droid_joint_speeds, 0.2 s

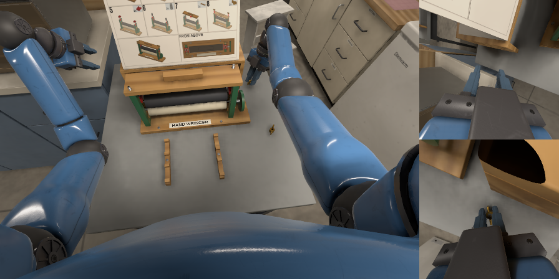R joints 9 60 37 14 -108 -129, 688 -262 25, -16 26 -95, 84 55 0, 17. L joints 19 43 101 27 -112 -93, 670 316 204, 56 -25 -79, -82 -5 -57, 39. Torso joints 524. Base. Head -7 62. Camera 95 -8 631, 47 -6 -88, -12 -99 0

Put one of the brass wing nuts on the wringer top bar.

[0.07, -0.25, 0.84, 0.12, -0.22, 0.14, 0.88, 0.00, 0.00, 0.01, 0.00, 0.00, 0.00, 0.58, 0.000, 0.000, 0.000, 0.00, 0.00, 0.00]
